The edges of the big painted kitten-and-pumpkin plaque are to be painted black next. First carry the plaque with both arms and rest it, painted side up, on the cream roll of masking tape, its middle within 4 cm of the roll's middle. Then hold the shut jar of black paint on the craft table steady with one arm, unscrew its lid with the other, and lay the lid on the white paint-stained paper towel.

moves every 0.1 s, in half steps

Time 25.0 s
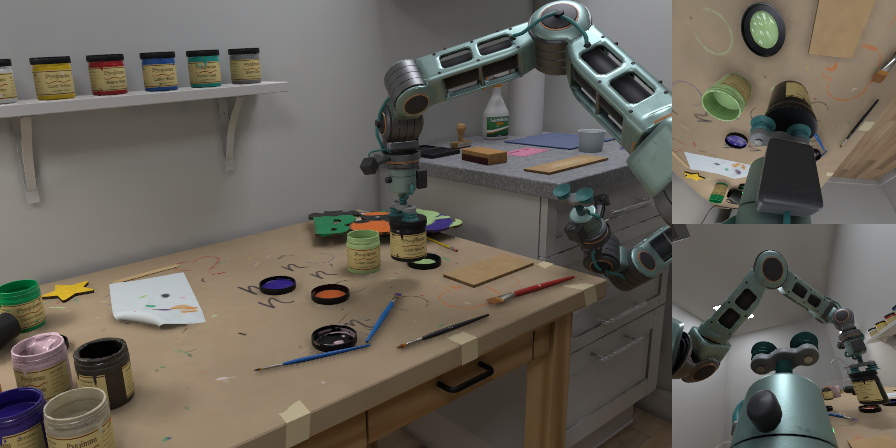C517 R609576536451421463439500580040e700610592 L528583533502600500546500411000e592504517

L559422485512500487500e532428451
L575434482516500482500e532420437
L582442478517502480500e533426435
L585448476517502480500e531432428
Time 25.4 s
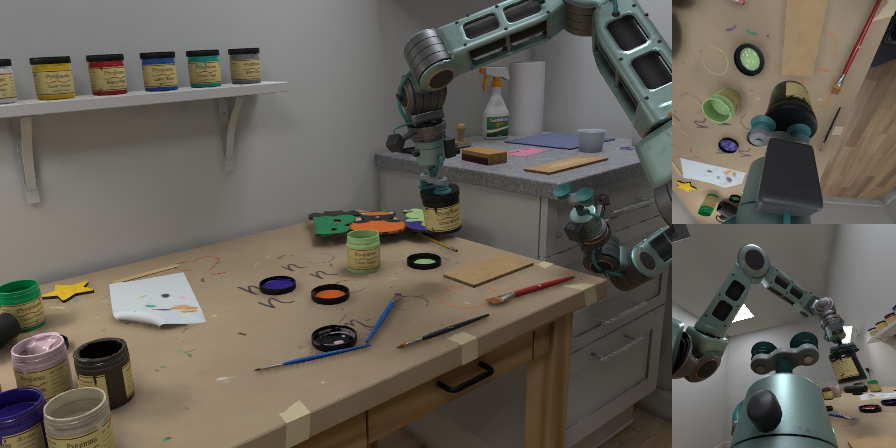C517 R609576536451421463439500580040e700610592 L544570529514598511546503411000e600489505

L587452477517500478500e530440430
L589454477517500478500e532450439
L589454477517500478500e530452432
L589454477517500478500e527452420
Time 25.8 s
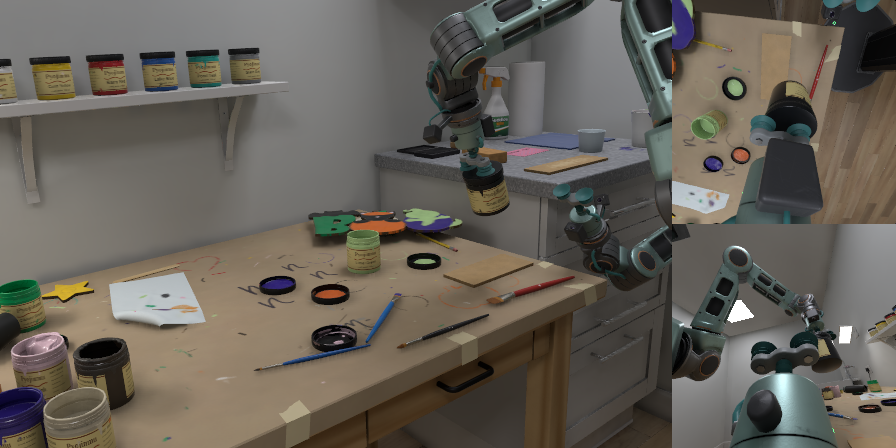C517 R609576536451421463439500580040e700610592 L563560524530593522547506412000e607478491

L590454480517500478500e528460425
L590458486517500478500
L589466496517500478500
L579482514516500482500e514482454
